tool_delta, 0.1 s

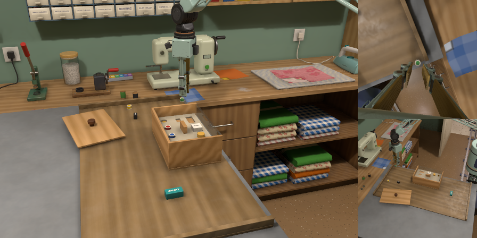R 23 555 1458, 0 100 0, 27 0 96, 33. Camera 622, 0 44 90, 100 0 0

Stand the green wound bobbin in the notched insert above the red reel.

R501499515499500503500
